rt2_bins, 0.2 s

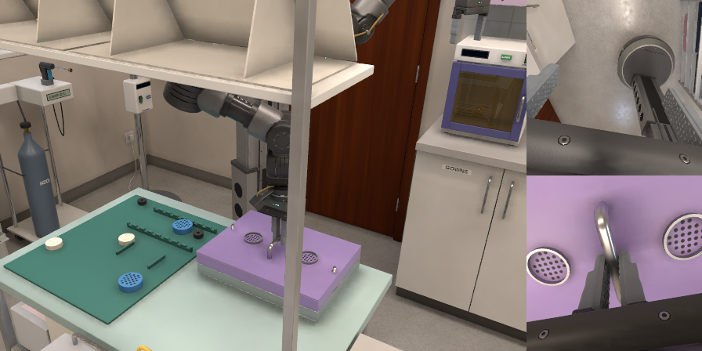R 498 -351 99, 0 -1 -100, -91 -41 0, 11. L 400 411 511, 0 0 -100, 0 -100 0, 110. Base. Camera 1314 -957 760, -75 50 -43, 55 83 1

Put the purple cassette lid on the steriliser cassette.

0 128 129 126 127 128 128 194 128 128 128 128 128 128 0 128 128 128
